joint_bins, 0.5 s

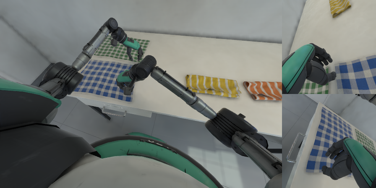R joints 49 5 -66 100 46 -73 -4, 349 189 868, 0 1 -100, 18 98 1, 28, tips 15 26 124, 21 68 125, 4 68 125, -13 68 121, -28 71 109. L joints 53 33 -31 67 77 -80 -58, 589 222 868, 0 -1 -100, -35 94 -1, 27, tips 15 -26 125, 21 -68 126, 4 -68 125, -12 -69 121, -27 -71 109. Torso joints 259. Base. Head 17 54. Camera 113 21 1295, 46 17 -87, 29 -96 -3

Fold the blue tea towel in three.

129 126 131 138 121 119 131 74 128 128 128 128 128 128 128 128 128 128 128 128 128 128 128 124 127 146 145 118 117 135 73 128 128 128 128 128 128 128 128 128 128 128 128 128 128 128 106 128 128 128 128 128
